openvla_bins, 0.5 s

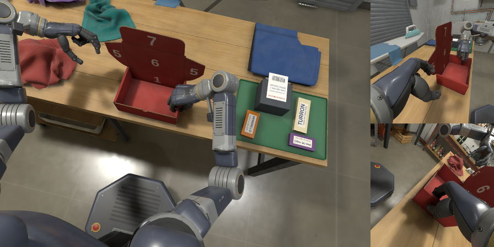R -24 -57 846, -15 31 94, -99 -11 -12, 3, tips 19 39 123, 24 58 125, 6 56 123, -10 44 55, -22 42 51. L -331 -234 753, 41 64 65, -83 56 -2, 54, tips 15 -12 124, 23 -81 126, 6 -81 125, -10 -40 66, -22 -39 59. Base. Camera 1610, 5 -32 -95

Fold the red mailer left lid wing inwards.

128 128 128 128 128 128 0 128 128 128 128 128 128 128 128 128 128 128 128 128 128 128 135 88 147 87 125 72 142 128 128 128 128 128 128 128 128 128 128 128 128 128 128 128 128 128 128
